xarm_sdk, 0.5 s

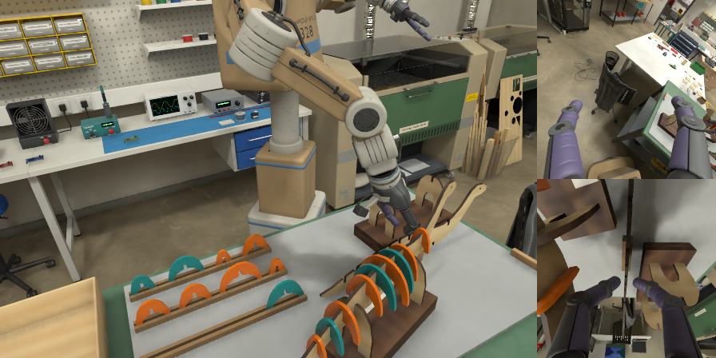R 408 -434 135, 29 30 -91, -72 69 0, 17, tips 0 -17 146, 0 17 146. L 424 292 438, 78 -35 -52, -12 -90 43, 126, tips 0 75 146, 0 -74 147. Base. Camera 381 -1117 619, -33 81 -49, 94 35 -6
right.set_servo_cartesian([407.8, -434.0, 134.9, 179.9, 24.5, -133.8])
right.set_gripper_position(114)
right.move_thumb(0.0, -16.7, 146.4)
right.move_index(0.0, 16.8, 146.2)
left.set_servo_cartesian([424.4, 292.0, 437.9, 140.7, -47.7, 23.6])
left.set_gripper_position(850)
left.move_thumb(0.0, 74.6, 146.0)
left.move_index(0.0, -74.1, 146.5)
base.move(0.0, 0.0, 0.0)

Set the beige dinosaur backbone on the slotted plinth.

right.set_servo_cartesian([411.9, -429.7, 122.0, 180.0, 24.8, -134.8])
right.set_gripper_position(117)
right.move_index(0.0, 17.7, 146.2)
left.set_servo_cartesian([424.4, 292.3, 437.8, 140.6, -47.7, 23.6])
base.move(0.0, -0.1, 0.0)
